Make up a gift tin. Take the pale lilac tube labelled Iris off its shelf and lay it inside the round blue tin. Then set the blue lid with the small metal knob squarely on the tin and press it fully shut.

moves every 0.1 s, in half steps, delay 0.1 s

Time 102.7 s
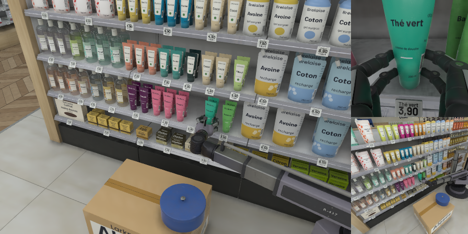C533 R544719565534507594594500466042t518470646i518528646m482527646r482472647e544714492

Rt500498500i500501500m500501500r500498500
Rt500495500i500506500m500507500r500493500
Rt500491500i500511500m500511500r500491500
Rt500494500i500509500
Rt500498500
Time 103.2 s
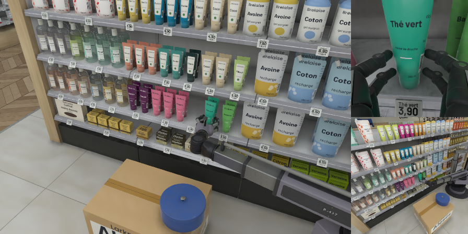C533 R545719565534507594594500466059t518461646i518536646m482535646r482464647e544714492

hold
hold
R495500486
R488500467
R480500444
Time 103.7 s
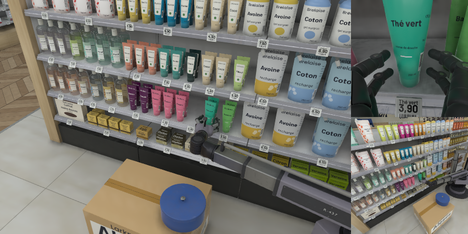C533 R544719563534507594594500466062t518461646i518539646m482539646r482462647e544714491

R473500430
R468500417
R466500413
R466500411
R470502416
